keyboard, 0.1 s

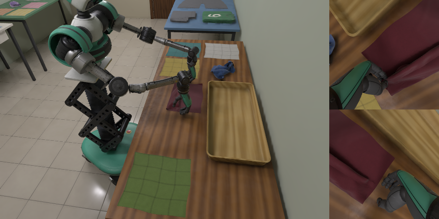R 50 855 984, -57 82 8, 81 58 -13, 36, tips 15 21 124, 21 72 125, 4 73 125, -13 73 122, -27 75 109. L 98 866 1277, -69 72 11, -71 -69 11, 0, tips 15 -45 122, 21 -57 126, 4 -56 124, -13 -51 122, -28 -53 109. Base. Camera 1680, -2 66 75, 100 3 0

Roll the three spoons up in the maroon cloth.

R> a3 r6 l3 z7 thumb 0 -1 0 index 0 1 0 middle 0 1 0 ring 0 2 0 little 0 1 0
